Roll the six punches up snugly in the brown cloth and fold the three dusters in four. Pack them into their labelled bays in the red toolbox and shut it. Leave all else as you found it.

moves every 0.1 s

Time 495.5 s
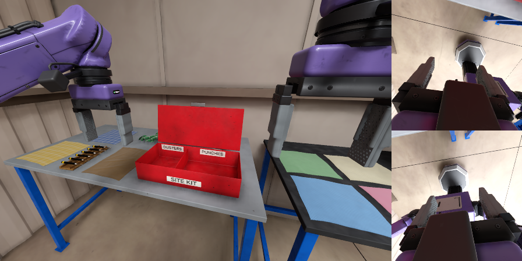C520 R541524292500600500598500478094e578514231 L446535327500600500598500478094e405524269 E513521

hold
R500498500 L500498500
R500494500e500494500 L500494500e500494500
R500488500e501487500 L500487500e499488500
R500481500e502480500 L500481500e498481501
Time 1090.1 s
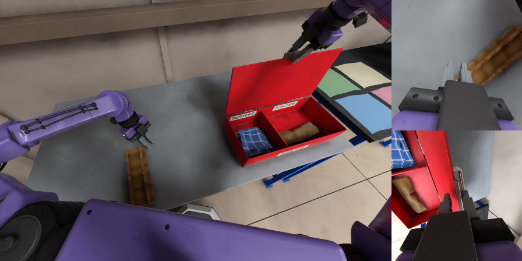C556 R589567380489593536472463589027e601536279 L451629319529594482448499415016e372570275 E509556

R504499487503500501500
R504499486503500501500
R504500484504500502500
R505499482505500502500
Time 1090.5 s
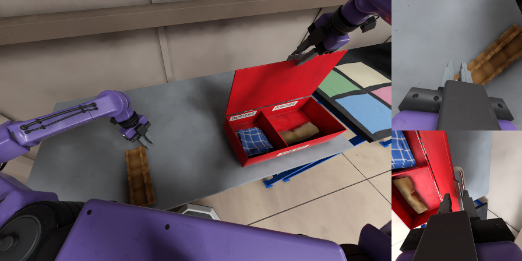C556 R590567374487590541474457586027e608535271 L451629319529594482448499415016e372570275 E509556

R506500481505500502500
R506499480505500502500
R507500479506500502500e523510474
R507501478506500502500e523513472
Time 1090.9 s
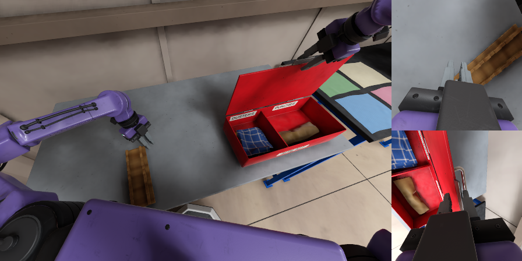C556 R593567367485587548475450583027e617537262 L451629319529594482448499415016e372570275 E509556

R507502476507500502500
R507503475507500502500
R507504475507500503500
R508505475507500503500
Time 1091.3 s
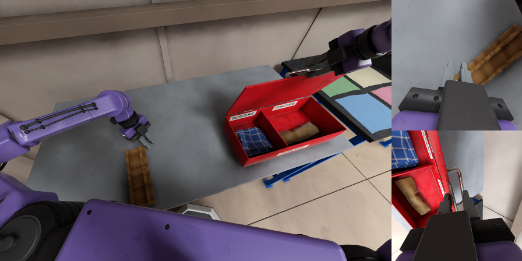C556 R595568358483581556477442578027e625543250 L451629319529594482448499415016e372570275 E509556

R508507476508499503500
R507509476508499502500
R507510477507500502500
R507511477507500502500
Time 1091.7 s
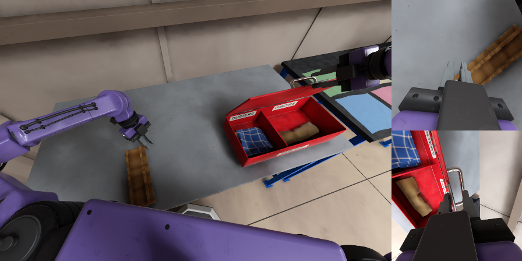C556 R598571349481575564478434571027e631553238 L451629319529594482448499415016e372570275 E509556

R506512478507500502500
R506513478507500502500
R506514479506500502500
R506515480506500502500
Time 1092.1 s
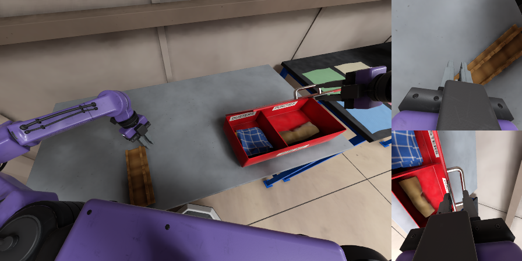C556 R601576340479568570480427565027e633565227 L451629319529594482448499415016e372570275 E509556

R506516481507499502500
R505517481507499502500
R505519482507500502500
R505519483506500503500
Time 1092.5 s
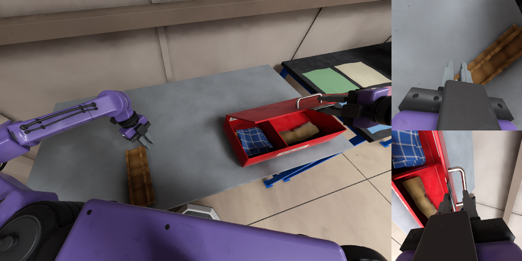C556 R603583333477561576482421558027e632578217 L451629319529594482448499415016e372570275 E509556

R505520483506500503500
R505521484507500502500
R505521485507500502500
R504521486507500502500
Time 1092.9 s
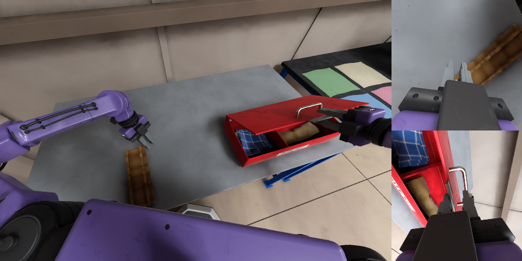C556 R605590328475553581485415551027e627590207 L451629319529594482448499415016e372570275 E509556

R504522487507500502500
R503524488507500502500
R503524489507500502500
R503524490506500502500
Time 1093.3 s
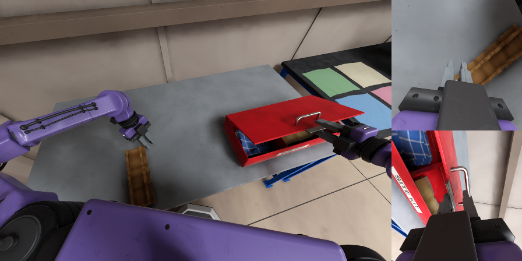C556 R606598324474546585487411544027e619601198 L451629319529594482448499415016e372570275 E509556

R502522491506500502500
R502520493506500502500
R501517494505499502500e484511488
R501514496504500501500e490504490
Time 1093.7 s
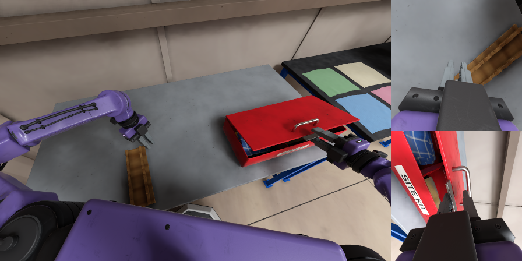C556 R607606321473539588489408537027e612607192 L451629319529594482448499415016e372570275 E509556

R501510497e495498492
R500506498502500500500e498496494
R500502499
hold
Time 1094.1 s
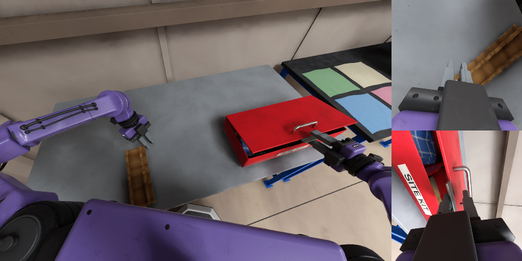C556 R607609320473536589489407535027e610607190 L451629319529594482448499415016e372570275 E509556

hold
R500500500
R500502499e501495497
R500506499501500501500e500495495
R500508498503500501500e498496494
